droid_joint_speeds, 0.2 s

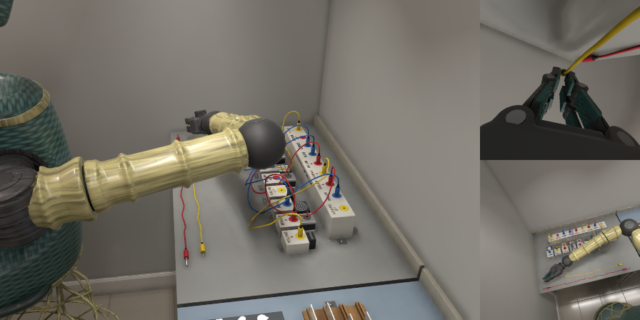R joints 97 9 69 97 -21 -8 113, 643 391 75, -6 92 -40, -100 -6 1, 11. Torso joints 584. Base. Camera 175 -1055 810, 36 78 -51, 91 -42 1

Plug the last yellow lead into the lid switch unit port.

[-0.23, 0.12, 0.48, -0.43, -0.29, -1.45, -0.24, 1.00, -0.002, 0.000, 0.000, 0.00]
